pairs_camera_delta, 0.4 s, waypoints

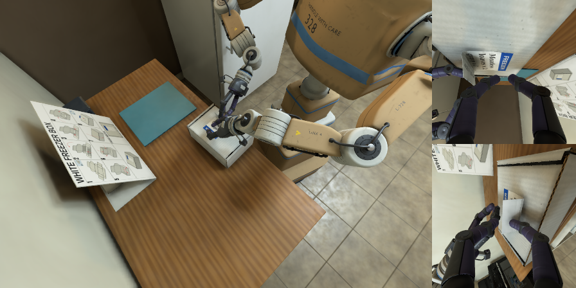R 28 -110 759, -46 88 15, 43 7 90, 18, tips 0 -18 146, 0 17 147. L -16 -61 744, -52 -3 85, -58 75 -33, 14, tips 0 16 146, 0 -15 147. Base. Camera 1574, -8 -45 -89

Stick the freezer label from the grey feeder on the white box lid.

R: position x=+2 y=-1 z=+2 thumb thumb_x=+0 thumb_y=+0 thumb_z=+0 index index_x=+0 index_y=-1 index_z=+0 | L: position x=+5 y=+4 z=-2 grip=+1 thumb thumb_x=+0 thumb_y=+0 thumb_z=+0 index index_x=+0 index_y=-1 index_z=+0 | base forward=+0 left=+0 turn_left=+0.0
